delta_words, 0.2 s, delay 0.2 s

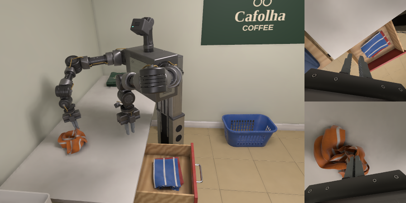R -564 814 1223, 12 99 4, 94 -13 32, 3. L -145 652 923, 1 100 1, 83 -1 56, 20. Base. Camera 1723, -2 46 89, 100 4 0

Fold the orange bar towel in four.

R right 13 up 66 near 3 tipnear 1 ccw 1 tipleft 3 close 3 L right 0
